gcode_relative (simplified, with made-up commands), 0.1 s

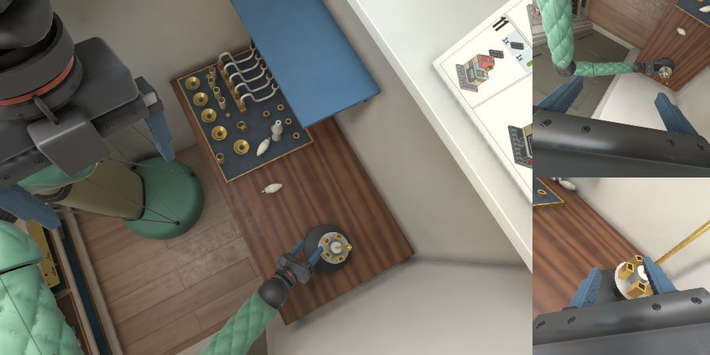R 774 -410 203, 72 59 -37, 66 -39 65, 64. L 462 -317 933, -6 -28 -96, 83 51 -20, 110. Base. Camera 601 -400 1215, 5 24 -97, 99 -11 2

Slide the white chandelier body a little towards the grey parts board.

T1 G91 G1 X4.5 Y-15.0 Z-15.8 A9.7 B1.7 C-2.1 S61.0
T2 G91 G1 X0.6 Y0.2 Z-0.1
